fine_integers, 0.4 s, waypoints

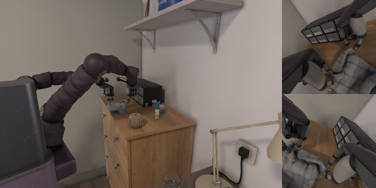R 120 -696 63, 9 11 -99, 75 -66 0, 0, tips 11 35 140, 15 48 142, 7 37 66, -9 36 58, -23 35 53. L 208 -602 60, -14 -6 -99, -39 92 0, 0, tips 14 -33 140, 15 -46 142, 7 -37 65, -10 -36 57, -23 -35 52. Camera -785 -61 410, 74 -62 -26, -64 -77 0
11994,-69568,6328,-28066,-12591,-1946,0,1137,3460,13974,1476,4814,14192,691,3737,6613,-897,3642,5848,-2310,3484,5283,20765,-60203,6011,5939,-29312,467,0,1395,-3254,14033,1515,-4607,14163,691,-3733,6545,-967,-3642,5746,-2333,-3513,5210

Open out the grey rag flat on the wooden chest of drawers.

8894,-71146,13066,-26395,-15716,-1619,18,1542,4406,13701,1611,3772,13712,680,3750,6650,-895,3639,5856,-2311,3480,5290,16583,-59619,12839,5458,-29165,1651,27,1620,-5141,13439,1800,-2711,13235,681,-3728,6523,-919,-3581,5779,-2337,-3508,5199
